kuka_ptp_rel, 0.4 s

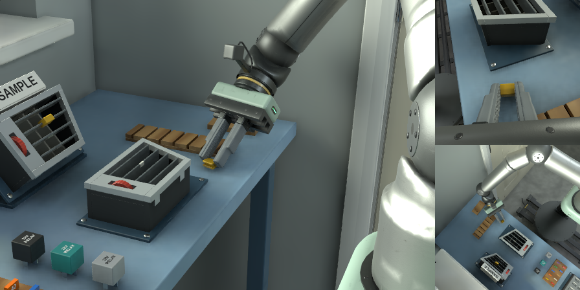R joints 73 61 26 85 17 71 43, 418 -325 20, 21 74 -64, 96 -28 0, 19. Torso joints 503. Base. Camera 40 609 487, 34 -85 -41, -93 -38 2

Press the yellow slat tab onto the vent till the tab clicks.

PTP_REL {A1 -2.48, A2 -6.63, A3 1.32, A4 1.21, A5 -4.61, A6 2.83, A7 1.31}
GRIP(0.0)
